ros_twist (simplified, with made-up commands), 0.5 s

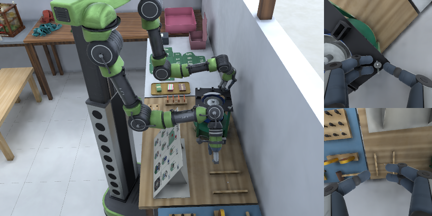R 537 -169 262, 0 0 -100, -37 93 0, 30, tips 0 -24 129, 12 23 131, -12 23 131. L 486 405 242, 0 0 -100, 53 85 0, 19, tips 0 19 128, 12 -19 131, -12 -16 129. Base. Camera 663 -1054 1327, -30 70 -65, 93 36 -4

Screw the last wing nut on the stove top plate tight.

right_twist: {linear: {x: 0.000, y: 0.000, z: 0.000}, angular: {x: 0.00, y: 0.00, z: 0.00}}
right_gripper: {position: 0.030}
right_thumb: {thumb_x: 0.000, thumb_y: 0.000, thumb_z: 0.000}
right_index: {index_x: 0.000, index_y: 0.000, index_z: 0.000}
right_middle: {middle_x: 0.000, middle_y: 0.000, middle_z: 0.000}
left_twist: {linear: {x: 0.000, y: 0.000, z: 0.031}, angular: {x: 0.00, y: 0.00, z: 0.00}}
left_gripper: {position: 0.030}
left_thumb: {thumb_x: 0.000, thumb_y: -0.006, thumb_z: -0.001}
left_index: {index_x: 0.000, index_y: 0.000, index_z: 0.000}
left_middle: {middle_x: 0.000, middle_y: 0.001, middle_z: 0.002}
cmd_vel: {linear: {x: 0.000, y: 0.000}, angular: {z: 0.000}}
